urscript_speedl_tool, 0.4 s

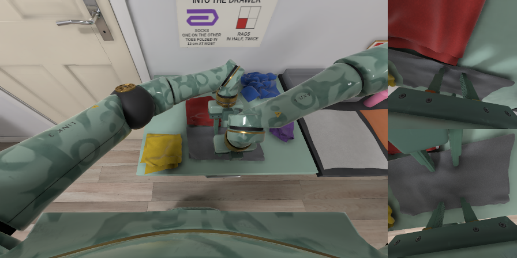R 115 485 183, 0 100 10, 100 -1 8, 38. L 109 494 274, 2 92 -38, 100 1 7, 38. Base. Head 0 60. Camera 1271, 0 87 50, 100 0 0

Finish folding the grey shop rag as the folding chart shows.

speedl(in_tool([-0.044, -0.003, 0.014, 0.00, -0.23, 0.13]), a=5) # right
rq_move(167) # right
speedl(in_tool([-0.001, 0.001, 0.001, 0.00, -0.09, 0.00]), a=5) # left
rq_move(166) # left
set_base([0.000, 0.000, 0.000])
set_head([0.00, 0.00])
